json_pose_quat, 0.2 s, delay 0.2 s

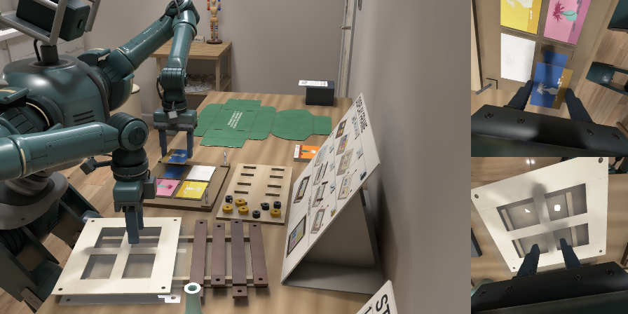R 327 -286 72, 0 0 -100, -19 98 0, 41. L 289 138 59, 0 0 -100, -100 0 0, 63. Base. Camera 660 -1060 588, -16 90 -40, 99 17 0
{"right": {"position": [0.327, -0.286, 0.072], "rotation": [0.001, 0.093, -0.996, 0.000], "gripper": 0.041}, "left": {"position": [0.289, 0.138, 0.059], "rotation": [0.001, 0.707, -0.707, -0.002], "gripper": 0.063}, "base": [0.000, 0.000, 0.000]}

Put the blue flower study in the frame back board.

{"right": {"position": [0.327, -0.287, 0.072]}, "left": {"position": [0.288, 0.138, 0.042], "rotation": [0.002, 0.707, -0.708, -0.001], "gripper": 0.051}}
